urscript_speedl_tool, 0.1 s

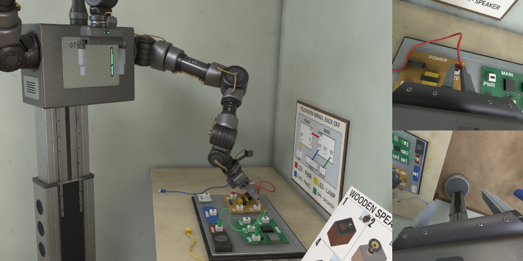R -263 95 1230, 0 100 0, -73 0 -68, 110. L 229 556 1491, 65 75 8, 12 0 -99, 15. Base. Camera 640, 0 21 98, 100 -2 0

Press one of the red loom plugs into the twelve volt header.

speedl(in_tool([0.000, 0.000, 0.000, 0.00, 0.00, 0.00]), a=5) # right
rq_move(0) # right
speedl(in_tool([-0.011, -0.001, 0.010, 0.00, 0.00, 0.00]), a=5) # left
rq_move(254) # left
set_base([0.000, 0.000, 0.00])
